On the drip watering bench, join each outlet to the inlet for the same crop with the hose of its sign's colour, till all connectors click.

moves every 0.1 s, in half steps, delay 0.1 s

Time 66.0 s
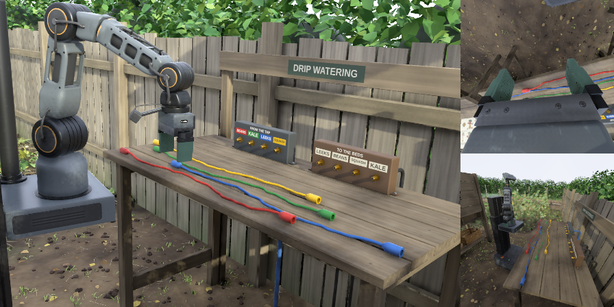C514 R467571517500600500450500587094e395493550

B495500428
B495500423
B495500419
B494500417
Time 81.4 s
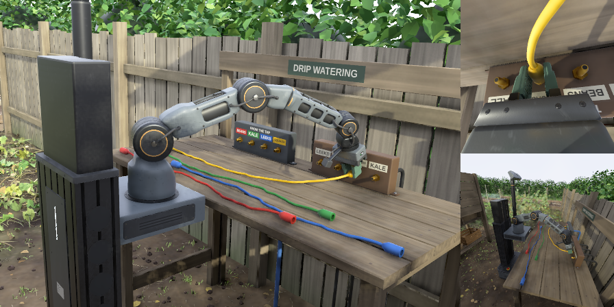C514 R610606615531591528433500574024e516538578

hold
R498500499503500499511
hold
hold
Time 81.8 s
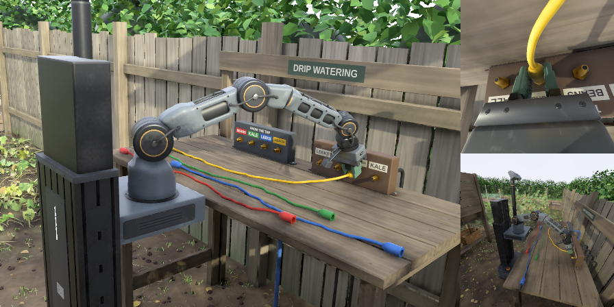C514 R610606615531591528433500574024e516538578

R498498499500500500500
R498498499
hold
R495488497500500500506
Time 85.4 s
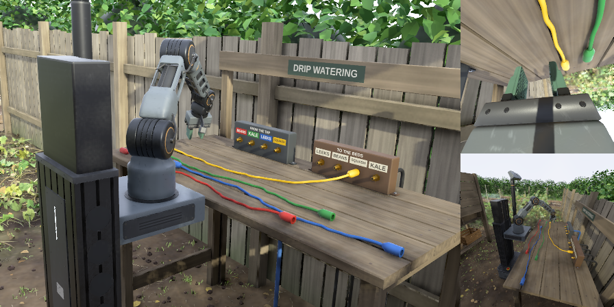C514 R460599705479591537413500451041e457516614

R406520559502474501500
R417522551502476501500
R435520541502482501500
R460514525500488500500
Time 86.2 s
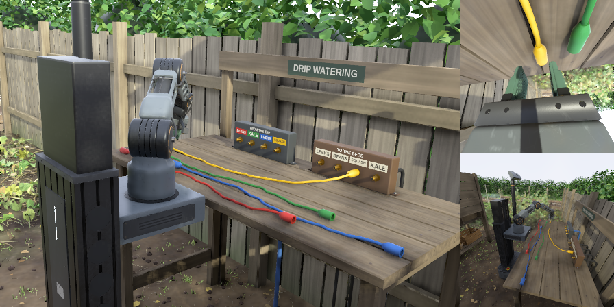C514 R438604719472591531425500434041e450529625

hold
R493512500
R486528501502498501500
R482540503
R486540504
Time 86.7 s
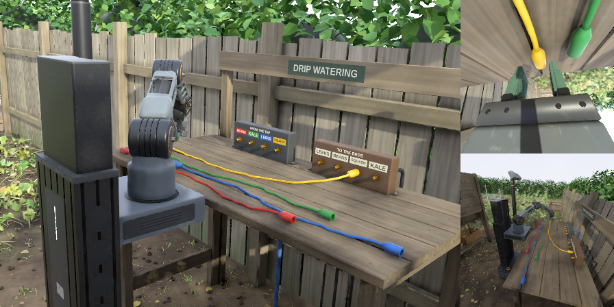C514 R436609719472590532426500433041e449531626

R489536503
R495528501500500500460
R499518502
R502508501
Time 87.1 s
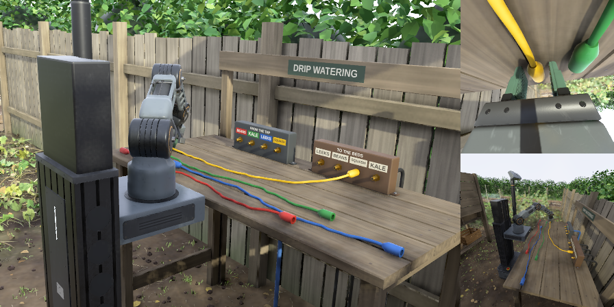C514 R434615720471591531426500433041e448534628

hold
hold
hold
hold
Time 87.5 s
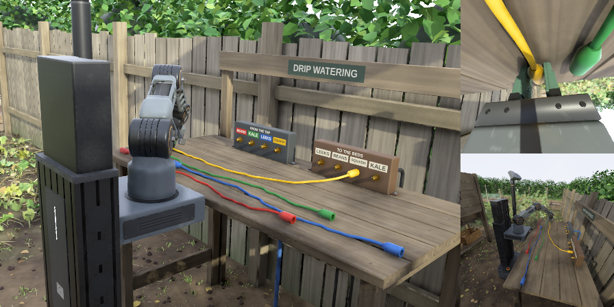C514 R434615720472590532426500433024e448534628

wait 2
R502474501
R509448501500504500500
R535428504500514500500
R563432507500524500500
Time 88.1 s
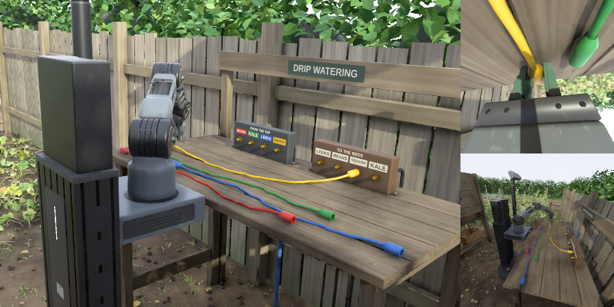C514 R436608720472590532424500435024e449530626

R588450512500532500500
R598474510498538499500
R599488504500540500500
R598492494500540500500
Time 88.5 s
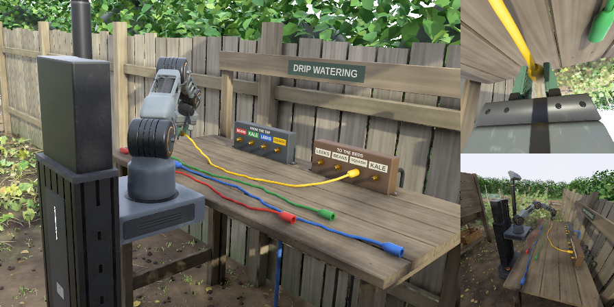C514 R454600722481591537411500455024e456528624

R596492482500540500500
R590496471500540500500
R585498457498540499500
R582498446498540499500
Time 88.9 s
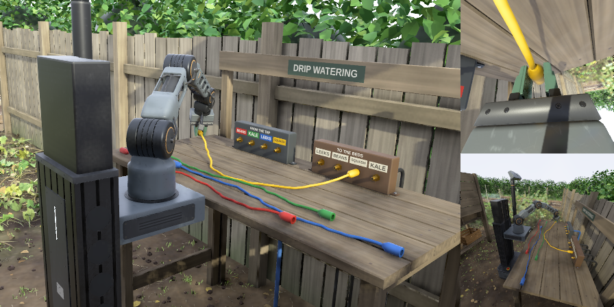C514 R474598718492590542402499483024e462523619

R580498438501540498500
R579500432501540498500
R575500430498540499500
R577500431497540501500
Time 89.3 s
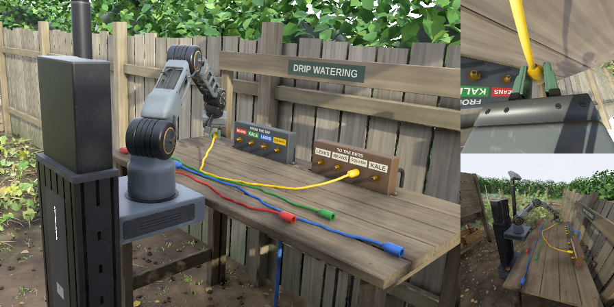C514 R491598705505590543401500512024e465515611

R578500429500540500500
R576500428500540500500
R576500428498540499500
R576500428498540499500
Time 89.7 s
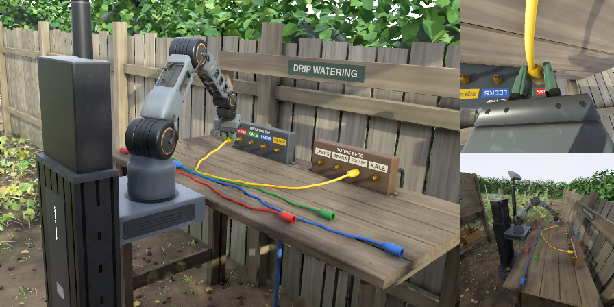C514 R507598690516591539408499540024e469510604

R576500428500540500500
R575504430500540500500
R576516440498538499500
R573530454498532499500
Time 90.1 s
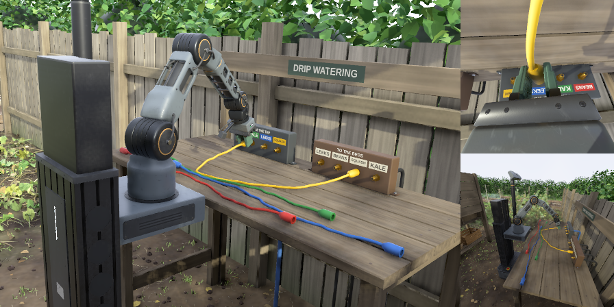C514 R523599675527591533424499565024e473508599

R556542479500520500500
R535544499500510500500
R518530506
hold
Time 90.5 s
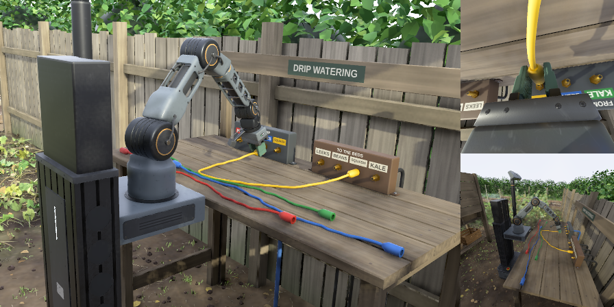C514 R533607672531591528433500574024e479513602

hold
hold
R515496506
R531492514
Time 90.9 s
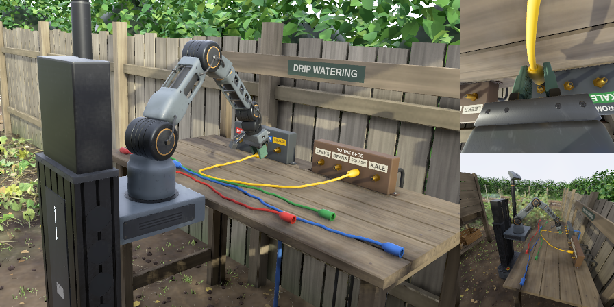C514 R534608672531591528433500574024e479514602

R539492520
R535494523
R530496524
R525500521
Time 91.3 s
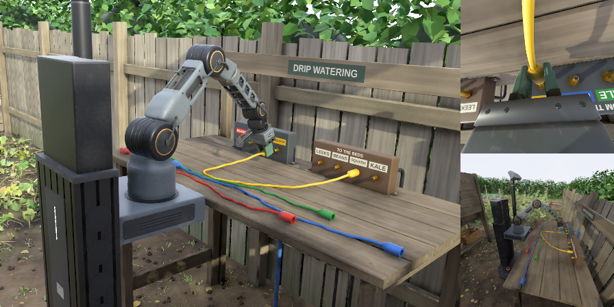C514 R541606676531591528433500574024e483518605

R519500518
R517500514
R515500513
R514500512
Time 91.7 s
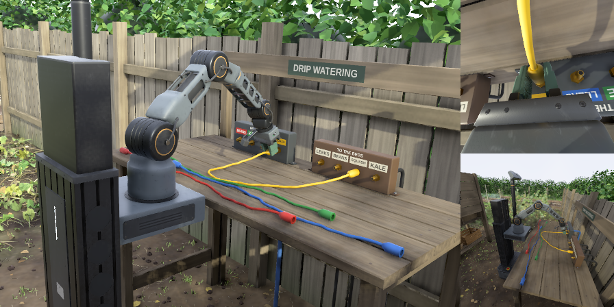C514 R545606680531591528433500574024e485522607

R509500508
hold
hold
hold
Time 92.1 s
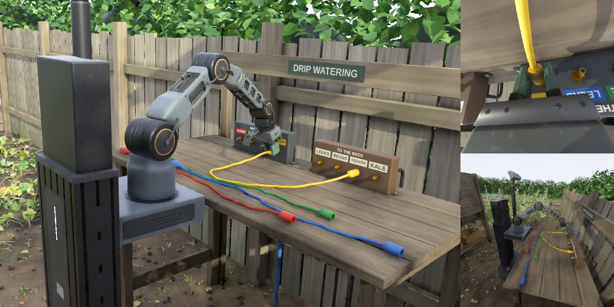C514 R546606681531591528433500574024e486523607

R512500511
R519500518
R524500523
R527500525
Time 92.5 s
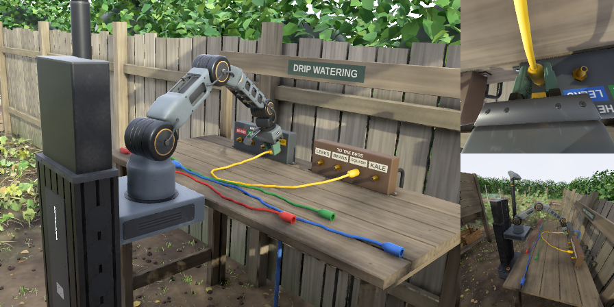C514 R548606682530592527433500574024e487525609

R525500524
R519500518
R514500512
R506500506
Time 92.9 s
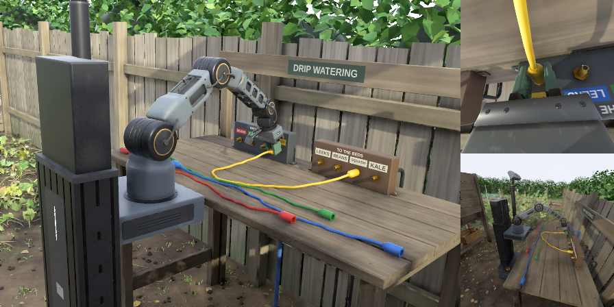C514 R548606683530592527433500574024e487526609

R501500503
R498500499
R498498499
hold
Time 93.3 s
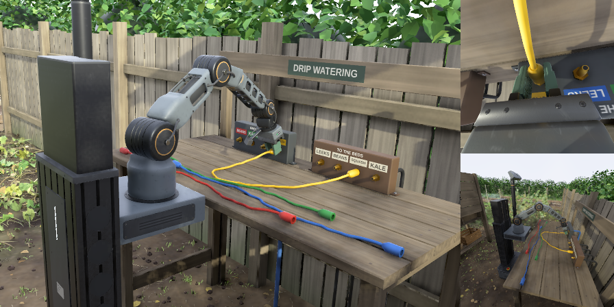C514 R548606683531591528433500574024e487524608

hold
R498498499501500498511
hold
hold
hold
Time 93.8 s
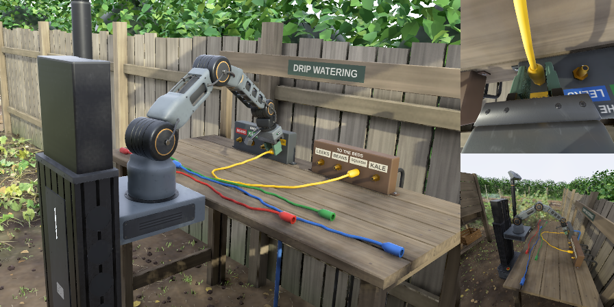C514 R548606682531591528433500574035e486524608

hold
hold
R497488494500500500506
R490468485500502500500
R490450462501508498500
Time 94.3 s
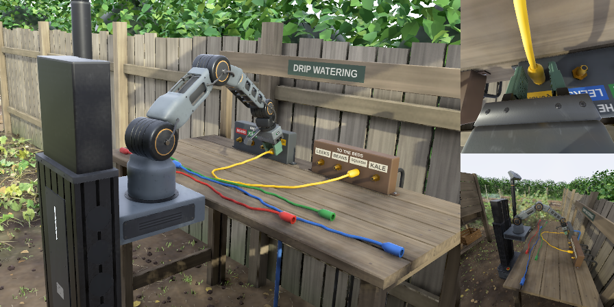C514 R547604682531591528433500574041e485522607

R496446431501518498500
R507460405503528499500
R516482392502534497500
R522498386502538497500
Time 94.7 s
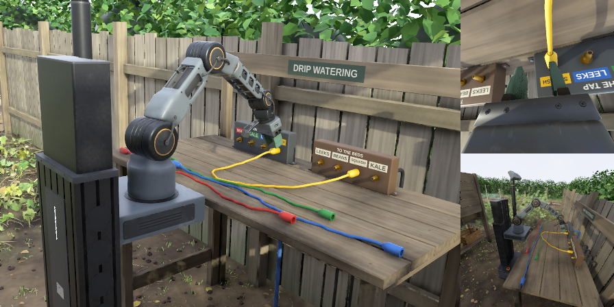C514 R547595666536590525445499583041e481510596

R526504383502540497500
R526504383499540497500
R525504385499538497500
R525502385500538496500
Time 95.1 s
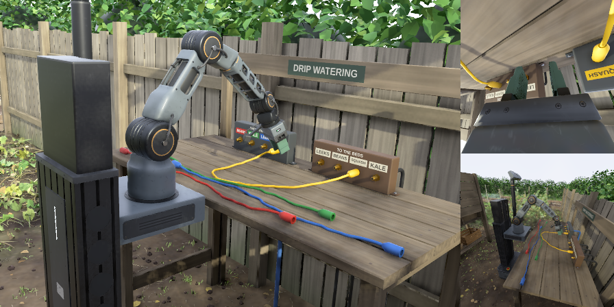C514 R552596642544588514470500595041e479504586

R526502383500540496500
R526502383500540496500
R526504383498540496500
R525502385498540496500
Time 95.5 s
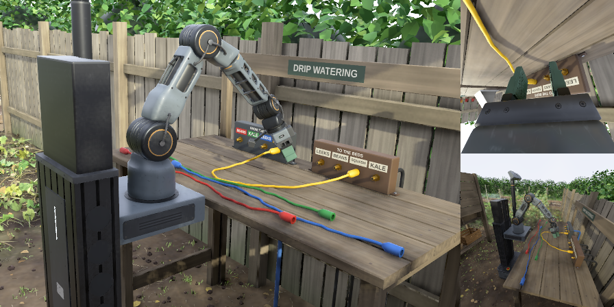C514 R558596618550587502498499600041e479501579

R525504385498540496500
R524502382499538495500
R524502382499538495500
R523504384498540496500
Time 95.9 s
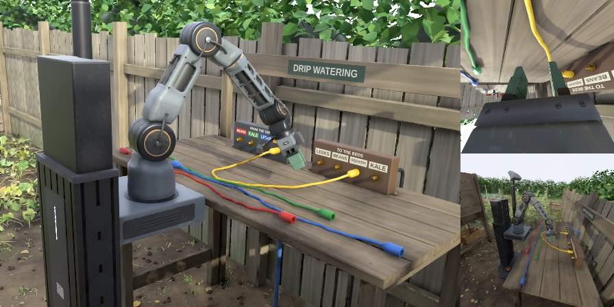C514 R563597593551585487526499597041e480500572

R525504385498540496500
R523506384498538496500
R523508384497538498500
R522514386497540498500
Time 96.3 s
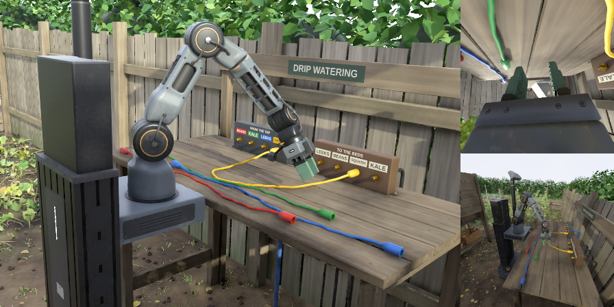C514 R568598569547584473551499586041e484501566

R523520388497540498500
R519524400498534499500
R515520423498528499500
R509514452498518499500
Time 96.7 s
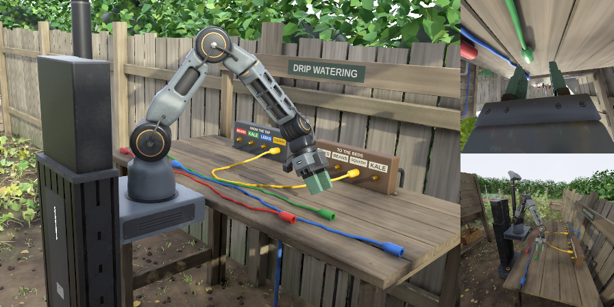C514 R572602547539583460572500569041e491505561

R505506480
hold
R500500500
hold
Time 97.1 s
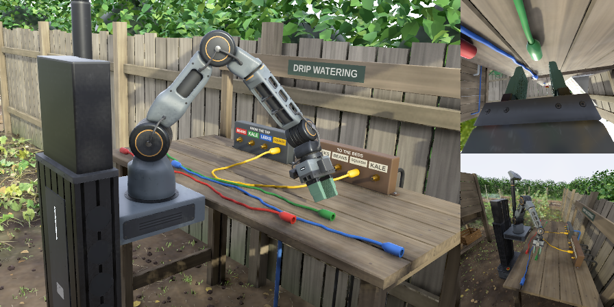C514 R573603543537583458576500565041e492506560

R501508498
R506522494
R508534491
R508540491502502501500
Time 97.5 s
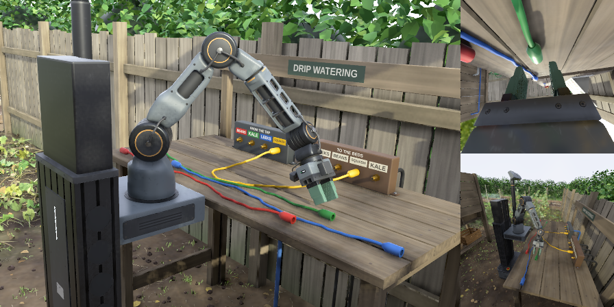C514 R574607542537583458576500565041e495508560

R504538493
R503534495
R502524497500500500460
R501512498
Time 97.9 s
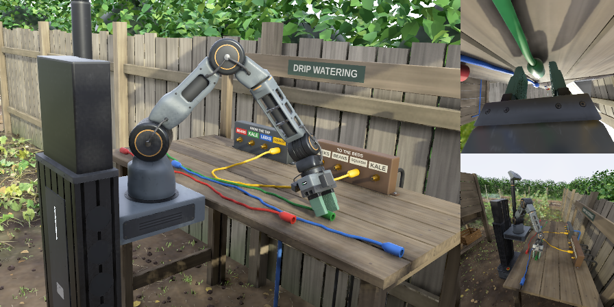C514 R574614541536583458576500565041e499511560

R500504500
hold
hold
hold
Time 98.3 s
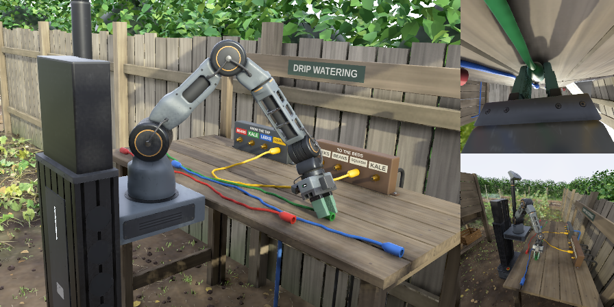C514 R574615540536583458576500565024e499512560

hold
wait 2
R502474501500498500500
R504448505500494500500
R512432516500484500500
